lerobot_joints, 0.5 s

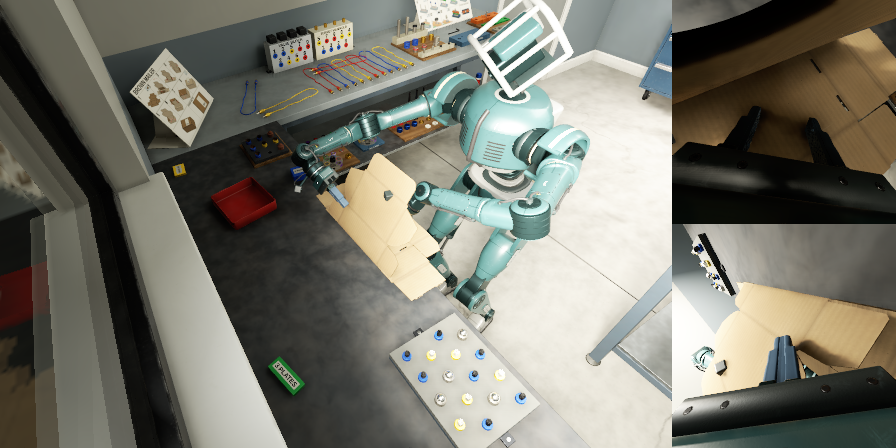R joints 73 24 -55 46 -63 96 -164, 569 -115 979, -25 80 -55, -1 -57 -82, 0. L joints 97 26 -111 110 -131 44 -114, 503 -20 918, 53 -44 -72, -64 -77 0, 60. Torso joints 360. Base. Camera 1011 684 1831, -31 -62 -72, -86 51 -6
{"right_j1.pos": 72.7, "right_j2.pos": 24.3, "right_j3.pos": -54.9, "right_j4.pos": 46.3, "right_j5.pos": -63.3, "right_j6.pos": 96.4, "right_j7.pos": -164.1, "right_grip.pos": 0, "left_j1.pos": 97.3, "left_j2.pos": 26.3, "left_j3.pos": -110.9, "left_j4.pos": 109.5, "left_j5.pos": -131.3, "left_j6.pos": 44.4, "left_j7.pos": -113.9, "left_grip.pos": 55, "t1.pos": 359.8, "forward.pos": 0.0, "left.pos": 0.0, "turn_left.pos": 0.0}

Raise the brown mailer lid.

{"right_j1.pos": 79.8, "right_j2.pos": 27.9, "right_j3.pos": -55.2, "right_j4.pos": 38.0, "right_j5.pos": -67.9, "right_j6.pos": 92.3, "right_j7.pos": -164.4, "right_grip.pos": 0, "left_j1.pos": 96.6, "left_j2.pos": 25.6, "left_j3.pos": -111.6, "left_j4.pos": 108.4, "left_j5.pos": -130.6, "left_j6.pos": 44.0, "left_j7.pos": -114.4, "left_grip.pos": 54, "t1.pos": 359.2, "forward.pos": 0.0, "left.pos": 0.0, "turn_left.pos": 0.0}
